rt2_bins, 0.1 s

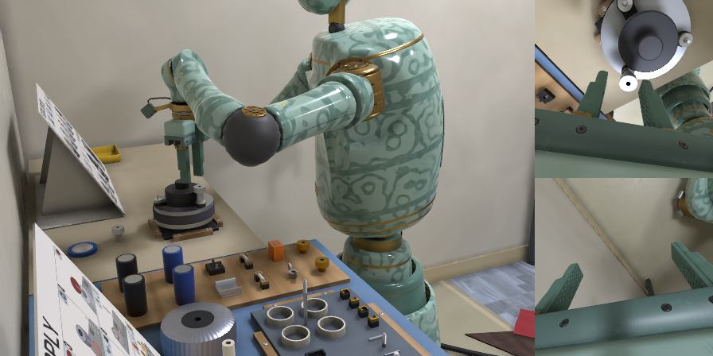R 34 -523 752, -2 -1 -100, 0 100 -1, 110. L 436 234 953, 0 1 -100, -42 -91 -1, 40. Base. Camera 269 1375 1328, 1 -95 -32, -100 0 -3

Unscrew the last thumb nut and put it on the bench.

0 128 128 128 128 128 128 0 125 127 128 128 128 110 163 128 128 128
